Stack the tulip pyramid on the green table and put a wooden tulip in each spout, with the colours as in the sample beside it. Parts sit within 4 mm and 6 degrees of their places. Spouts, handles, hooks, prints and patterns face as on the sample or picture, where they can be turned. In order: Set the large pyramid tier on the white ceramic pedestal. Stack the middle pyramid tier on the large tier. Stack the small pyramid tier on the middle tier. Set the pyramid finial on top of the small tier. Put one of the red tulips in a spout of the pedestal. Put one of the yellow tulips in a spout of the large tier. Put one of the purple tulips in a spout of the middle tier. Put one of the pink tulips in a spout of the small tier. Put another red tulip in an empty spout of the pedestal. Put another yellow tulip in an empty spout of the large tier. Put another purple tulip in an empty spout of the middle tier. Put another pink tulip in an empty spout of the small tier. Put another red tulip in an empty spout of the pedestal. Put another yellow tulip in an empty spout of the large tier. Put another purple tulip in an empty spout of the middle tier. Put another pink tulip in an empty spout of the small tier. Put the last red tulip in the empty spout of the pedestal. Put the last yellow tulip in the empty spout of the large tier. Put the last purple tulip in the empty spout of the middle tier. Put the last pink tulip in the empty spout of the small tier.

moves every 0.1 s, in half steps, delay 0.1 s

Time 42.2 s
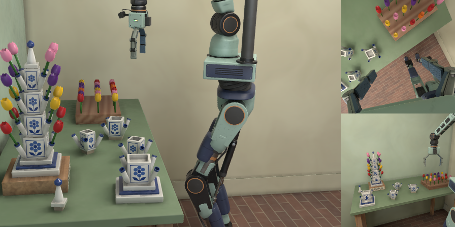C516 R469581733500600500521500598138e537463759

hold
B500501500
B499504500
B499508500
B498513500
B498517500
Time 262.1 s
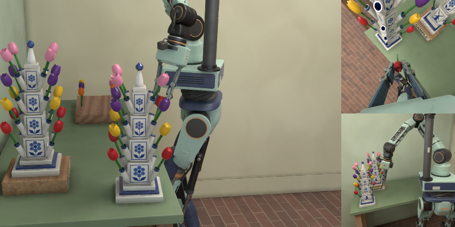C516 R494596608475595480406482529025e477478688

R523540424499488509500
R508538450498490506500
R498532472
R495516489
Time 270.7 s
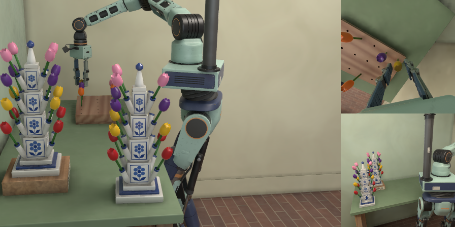C516 R396628806500600500419500558042e477525801

R500498500500500500460
R500500500500500500460
R500500500500500500460
R500500500500500500466
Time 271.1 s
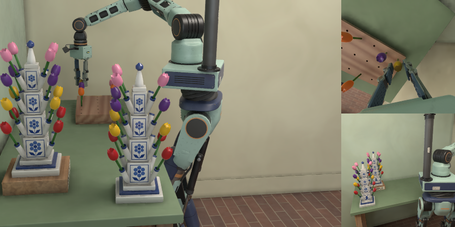C516 R396628806500600500419500558028e477525801

hold
hold
hold
hold
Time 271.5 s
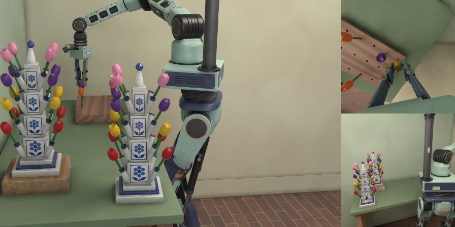C516 R396628806500600500419500558025e477525801

hold
hold
R500482500e502496501
R500460500e512484501
R500434500e511468495
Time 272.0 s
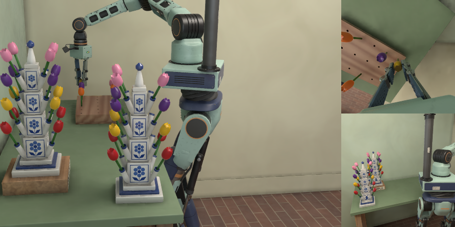C516 R396627806500600500419500558024e477524801

R505414496e517456492
R525408488
R547416477498498499500
R561432457
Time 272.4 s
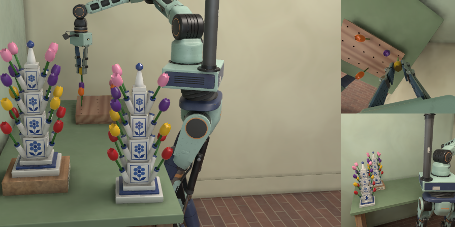C516 R398610805499600500419499558024e482515800

R565452438497498498500e556444492
R558468419497498498500e550450488
R551478409496496499500e537456484
R542486400494496501500e529462483
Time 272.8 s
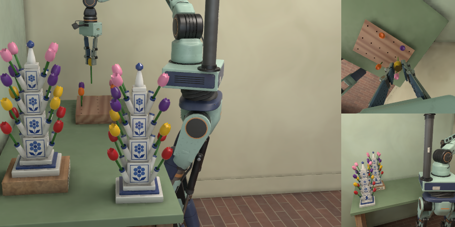C516 R410599795499600499418500557024e495501797

R536490398494498501500e520468482
R534492397494498501500e514470480
R534492397494498501500e510470478
R531494398494498501500e505474479
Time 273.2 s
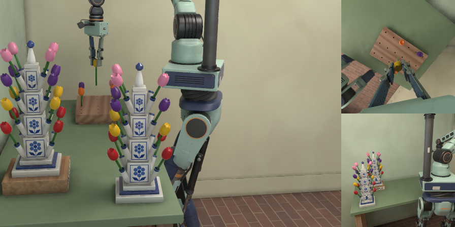C516 R420595770498600497417500555024e500493793

R531494395493496503500e501474477
R531494395e498474474
R531494395494498501500e494476474
R530494397493498503500e490478472
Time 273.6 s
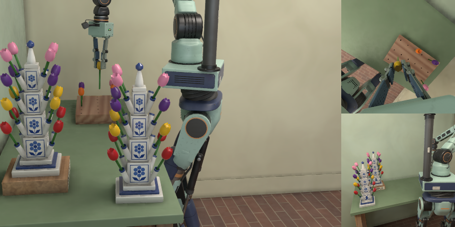C516 R426594751496600494416500554024e501486787

R530494397493498503500e488476472
R530494397495496504500e481478468
R530494397
R531494395493498503500
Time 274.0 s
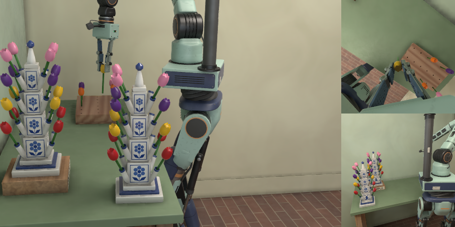C516 R434593725494599491415499552024e498480779

R530494397493498503500
R531494395493498503500
R531494395493496503500
R533494396e474480446
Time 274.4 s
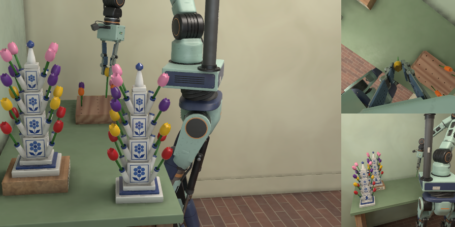C516 R441592703492599488414499551024e493474768

R534494397495498504500e477480438
R536494398494498505500e485478434
R539492398492496504500e493478429
R542492400492496504500e499480427
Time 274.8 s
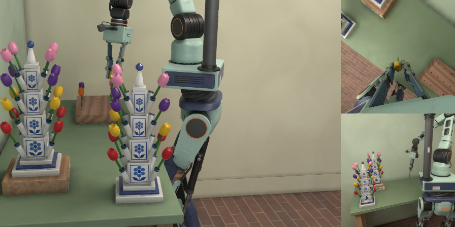C516 R448590680489598485413498549024e488469753

R545492402492498504500e507482427
R550490403492498504500e515482428
R553488405493498507500e523484428
R555486409493498507500e529486433
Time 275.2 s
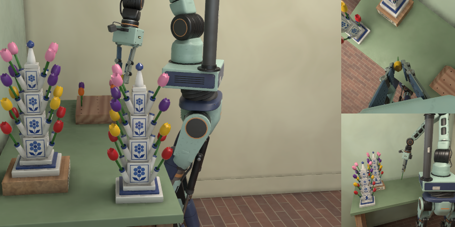C516 R459589659486597480412497548024e491464736

R557484410493496507500
R558484409493496507500
R559484410493498507500
R559484410491498506500
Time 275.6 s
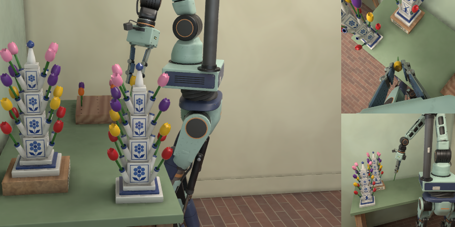C516 R471585639480595476412494546024e498461721

R559484410493496507500
R561486408493496507500
R562488407493498507500
R561492408493498507500e475524430
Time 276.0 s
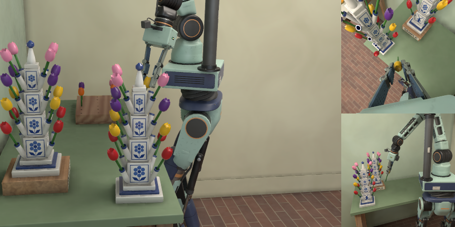C516 R484582619476592471411491545024e497463709

R555498409492496509500e477530424
R542514415493496507500
R530526421494498505500
R513532446495498504500
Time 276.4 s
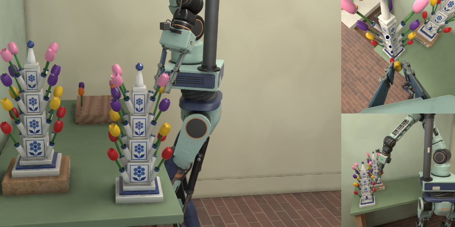C516 R495582600471590466411488544024e492470691

R499528473496498502500
R496516492
hold
hold
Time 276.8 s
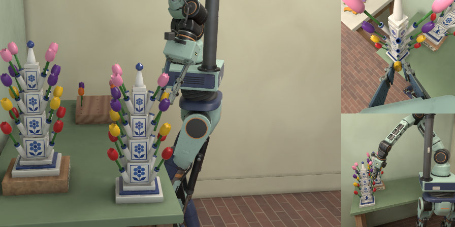C516 R497588592469588464411487544024e490475682

R500500500
hold
R498508496
R493516493
R491520492
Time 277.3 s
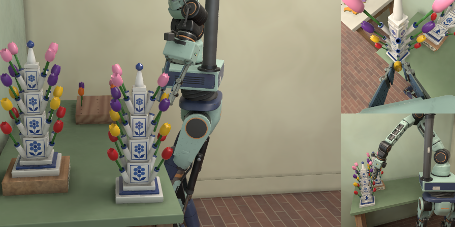C516 R497588592470588464411487544024e490475682

R494520491
R492526490499500502500
R491530489
R489530488
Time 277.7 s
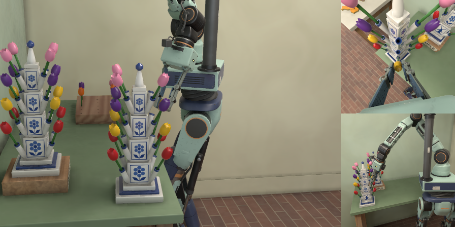C516 R495594589469588464411487544024e489478678

R492524490
R496512495
R498504499
hold
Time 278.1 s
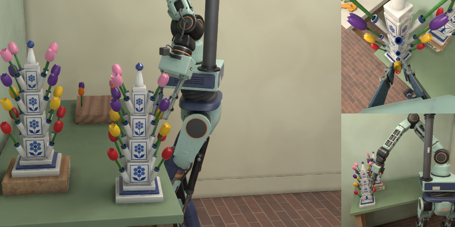C516 R493599587469588464411487544024e487481674

hold
R500500500500500500517
hold
hold
hold
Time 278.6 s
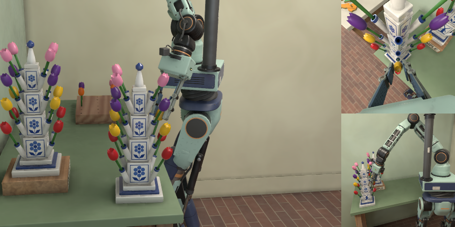C516 R493599587469588464411487544029e487481674

hold
hold
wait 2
R505484506
R511464515
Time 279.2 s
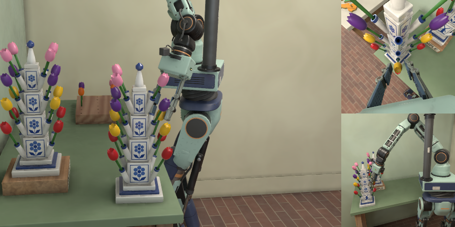C516 R493599587469588464411487544042e487481674

R513446531
R510440546501500498500
R489452565503502495500
R468468582505504493500e510458584
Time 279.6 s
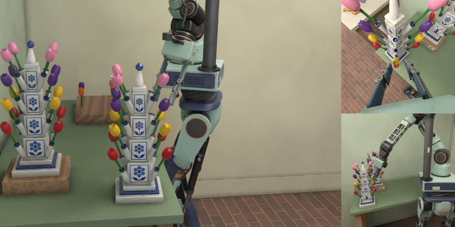C516 R495588594469588463411487544042e491473684

R452484591506506492500e509464586
R445496594506506492500
R440504595506506492500
R438508593506506492500
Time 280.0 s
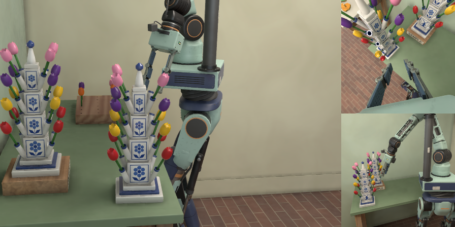C516 R485584615474591467412491547042e494465702

R439508592506506492500
R439508592507506493500
R439510592507506493500
R439510589507506493500e523492533
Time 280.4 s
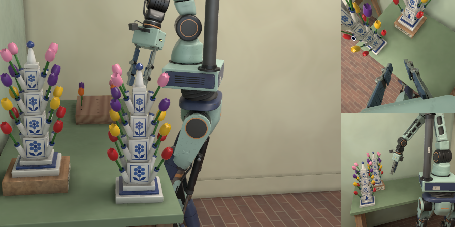C516 R471586635478593472414495551042e501461716

R439510589507508493500e523494526
R443508587506506492500e511498527
R443508590506506492500e495500535
R443508594506506495500e485502543
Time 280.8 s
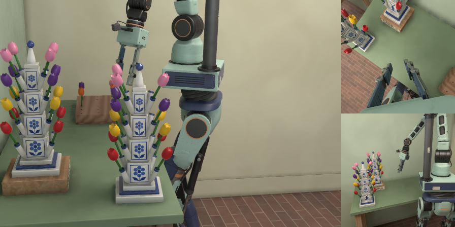C516 R458588654482596477416498554042e504460723

R445508598506506495500
R449508599506506495500
R451508600505508496500
R455510598505508496500
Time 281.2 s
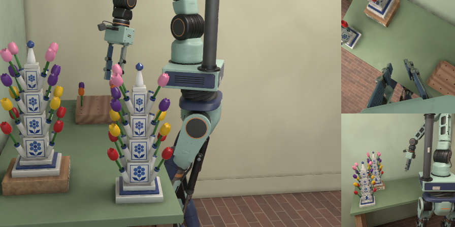C516 R448590673486597480418500557042e500461734

R456510599507506497500
R455510600507506497500
R457510601505506496500
R456510603505508496500
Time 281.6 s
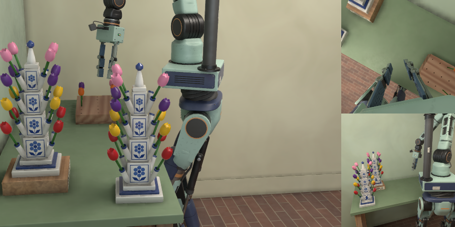C516 R437592697488598484421501562042e497464746

R458510604508508496500
R458510600507506497500
R458510600507506497500e486524549
R457510601505506496500e486526549
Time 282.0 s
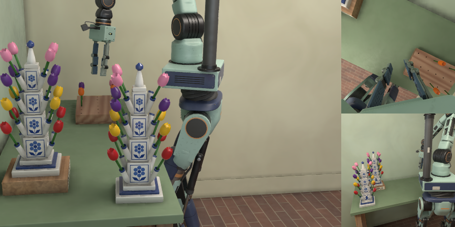C516 R428594719491599487424501565042e495468756

R458510600505508496500e486526541
R459510598507508497500e486526539
R460510601507506497500
R457512601505506496500
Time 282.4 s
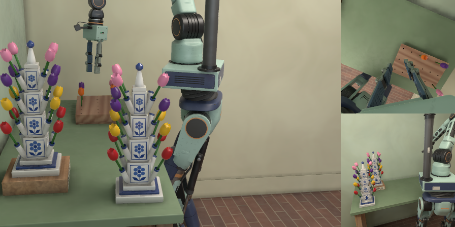C516 R419596741494599491428502569042e491474767

R458512600505506496500
R458512600507506497500
R458514600507506497500
R458516600507508497500
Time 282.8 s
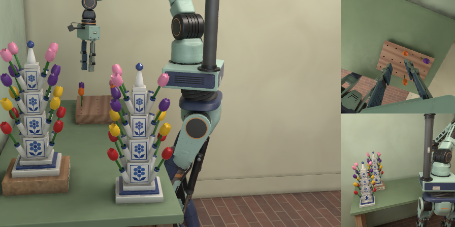C516 R410599763497600494431502572042e487482776

R459522598507508497500
R462526595506506499500e472550534
R466540586506506499500
R471550567506504499500
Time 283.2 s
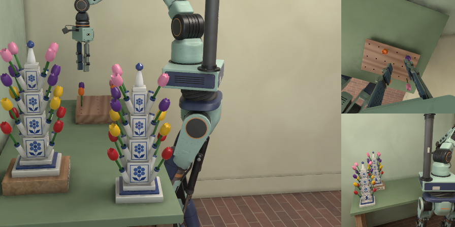C516 R402603782499600497435501576042e480492783

R480550540
R490540518503502499500
R498522503
hold
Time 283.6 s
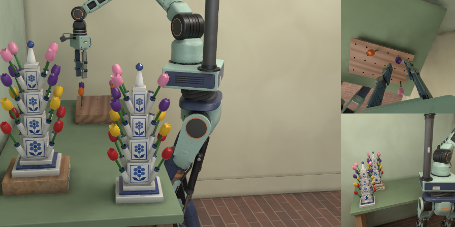C516 R398614792501600499436501577042e474501787

hold
hold
R500516500
R500534500
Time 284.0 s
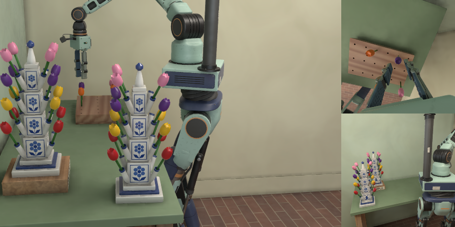C516 R398615792500600500437500577042e474501787

R498548499
R498552499
R500546500
R499530502e496520509
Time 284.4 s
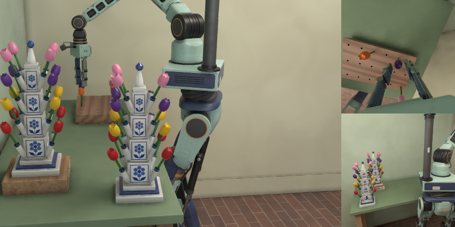C516 R398625792500600500437501577042e471506788

R500514500
R500504500
hold
R500500500500500500460
R500500500500500500460
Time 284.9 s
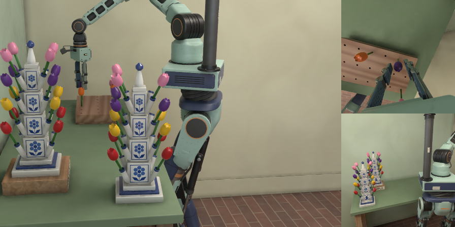C516 R398628792500600500436500577042e470509789

R500502500500500500460
hold
hold
hold
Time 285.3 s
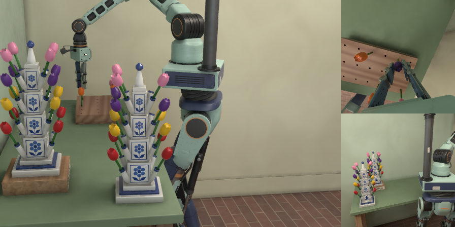C516 R398628792500600500436500577026e470509789

hold
hold
hold
hold
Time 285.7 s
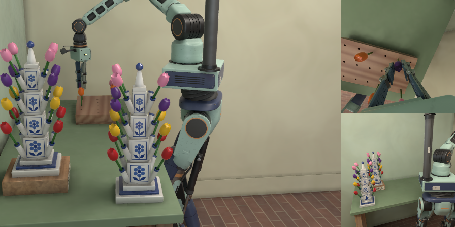C516 R398628792500600500436500577025e470509789

R500484500
R500462500
R500432500
R503414495
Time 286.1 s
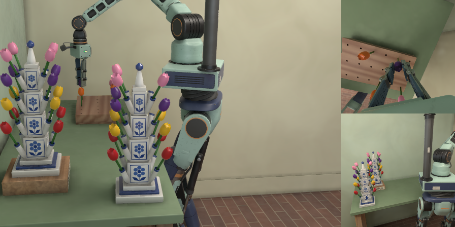C516 R398622792500600500437500577025e471507788

R515410479500498500500
R531418458497496501500
R545434438497496501500e549440478
R553450427496494499500
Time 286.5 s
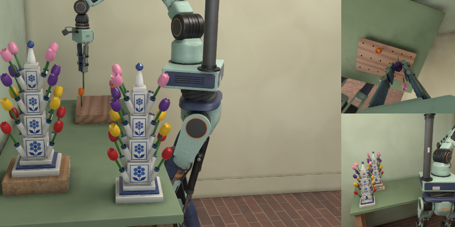C516 R402604786499600500435499576025e479494784

R553464415496494499500
R551472409494494501500
R546480405494494501500
R545484402494494501500
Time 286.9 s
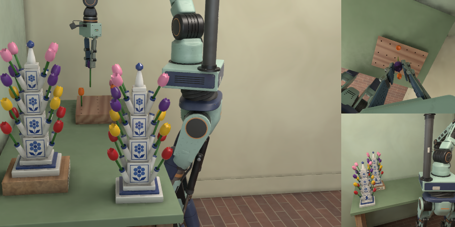C516 R414596767498600497432500573025e489481777

R540488399496494502500
R539490398495494504500e520470463
R537492397493494503500
R537492400493494503500
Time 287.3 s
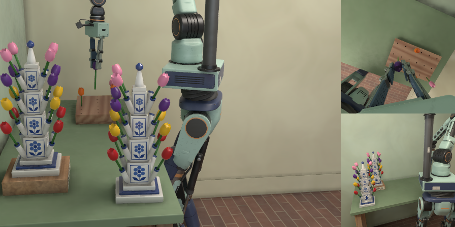C516 R422594748496600495429500570025e494473767

R536492398495494504500
R534494397495494504500
R534494397493494503500
R534492397493494503500
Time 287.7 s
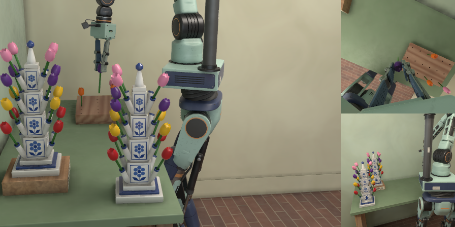C516 R430592726493599492426500567025e498467756

R535492400495494504500e509488462
R536494398495494504500
R533492399495494504500
R534492397493494503500
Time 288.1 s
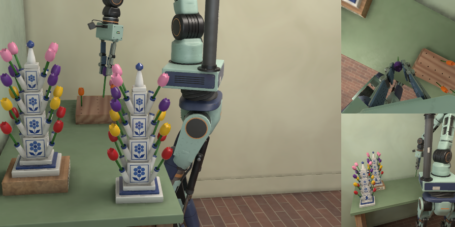C516 R438591704490599489423500564025e500463746

R536492398493494503500
R536490398495494504500
R537490397495492504500
R537488397495492504500
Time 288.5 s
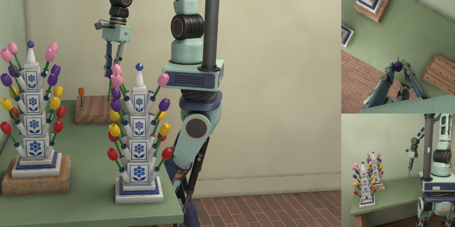C516 R447589679488598485420499560025e502461735

R539486401495494504500
R542482403494494505500
R546480405494494505500
R550476406494494505500
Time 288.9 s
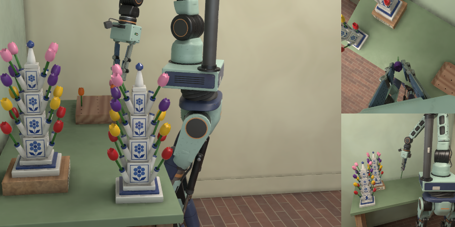C516 R456585657485597482417498556025e505460725

R551472409494494505500
R553470413493494507500
R556468415493494507500
R559466414493494507500e482504488
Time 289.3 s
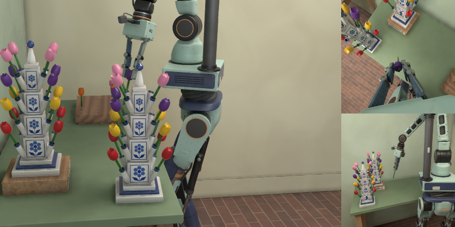C516 R468579638480595477415495553025e508459719

R558466416493494507500e466506486
R558466416493494507500e461508478
R559466417493494507500e465510466
R559466417494494508500e472512456
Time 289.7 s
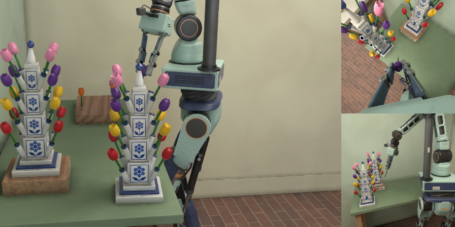C516 R481571619476593472413493549025e503460715

R559470414494494508500e477516445
R557476410493494507500e481520436
R547494414493494507500
R534512422494494508500
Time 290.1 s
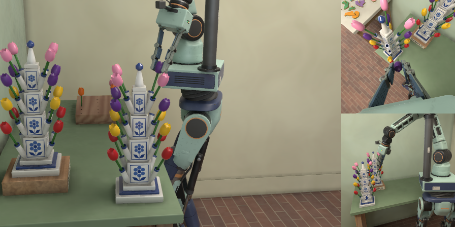C516 R492566603472591468412490547025e497464703

R515524447
R502526470496496502500
R495516489
hold
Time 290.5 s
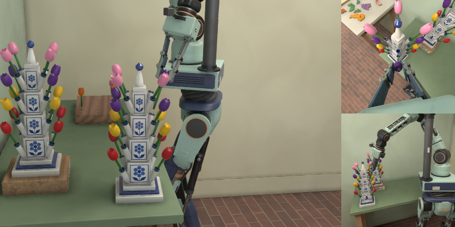C516 R496570590470588464411487544025e493469691

hold
hold
R497508498
R495518494
R492522490
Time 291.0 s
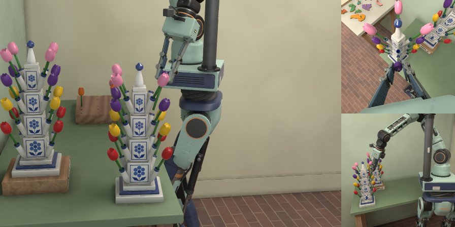C516 R496571590470588464411488544025e493470690

R494520491
R496518492
R494518491
R494520491
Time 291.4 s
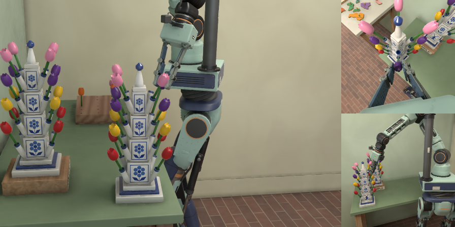C516 R494576588470588464411487544025e491472687

R494520491
R493520493
R495516494
R498510496
